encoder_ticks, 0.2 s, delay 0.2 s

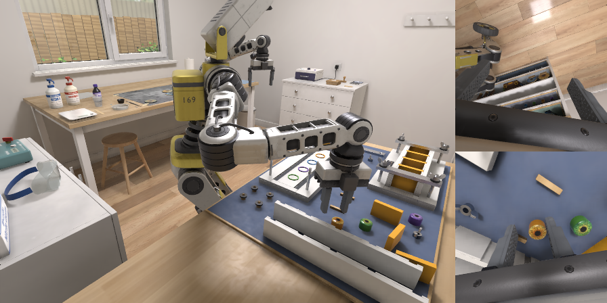R joints 122 111 -116 108 -99 98 -84, 262 -532 54, 0 0 -100, 99 -13 0, 40. L joints 114 81 -90 119 105 -109 -44, 330 350 200, 0 0 -100, 100 9 0, 110. Torso joints 371. Base. Camera -98 -997 452, 17 89 -42, 98 -18 1
3432,3315,733,3278,920,3159,1096,40,3348,2965,1019,3401,3248,812,1548,110,371,0,0,2048

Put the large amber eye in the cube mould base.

3436,3305,718,3228,913,3138,1235,40,3350,2965,1020,3400,3249,810,1548,110,370,0,0,2048
